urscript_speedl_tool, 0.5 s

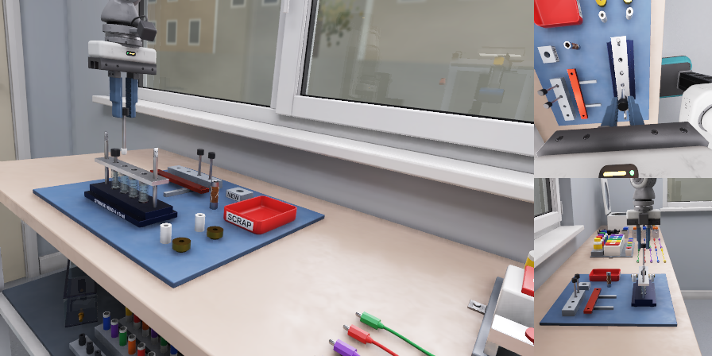R -270 78 688, 0 100 0, -62 0 -78, 17. Base. Camera 284, 3 26 97, 99 -10 0

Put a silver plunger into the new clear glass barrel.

speedl(in_tool([0.000, 0.001, 0.071, 0.00, 0.00, 0.00]), a=5)
rq_move(230)
set_base([0.000, 0.000, 0.000])
